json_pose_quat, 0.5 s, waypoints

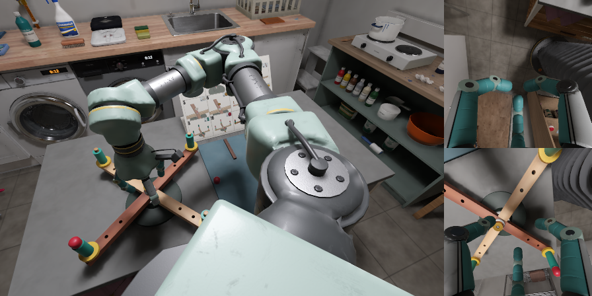R 372 -235 163, 0 1 -100, -7 100 1, 73, tips 0 -51 147, 36 21 147, -36 21 147. L 381 319 295, 0 0 -100, 3 -100 0, 22, tips 0 19 133, 17 -10 133, -16 -9 133. Base. Head -61 47. Camera 65 -69 630, 33 -59 -73, -87 -49 0
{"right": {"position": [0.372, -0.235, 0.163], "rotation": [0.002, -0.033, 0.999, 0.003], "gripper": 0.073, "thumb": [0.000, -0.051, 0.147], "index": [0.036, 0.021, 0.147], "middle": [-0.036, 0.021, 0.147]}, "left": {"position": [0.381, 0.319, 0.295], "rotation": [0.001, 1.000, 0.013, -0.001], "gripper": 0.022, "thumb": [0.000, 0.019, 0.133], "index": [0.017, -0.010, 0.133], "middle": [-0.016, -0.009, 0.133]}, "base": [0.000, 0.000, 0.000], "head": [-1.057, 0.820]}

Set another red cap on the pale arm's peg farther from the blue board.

{"right": {"position": [0.323, -0.373, 0.140], "rotation": [-0.001, -0.040, 0.999, 0.001], "gripper": 0.038, "thumb": [0.000, -0.029, 0.147], "index": [0.022, 0.013, 0.147], "middle": [-0.022, 0.013, 0.147]}, "left": {"position": [0.381, 0.318, 0.295], "rotation": [0.002, 1.000, 0.012, 0.001], "middle": [-0.016, -0.010, 0.133]}, "head": [-1.053, 0.820]}
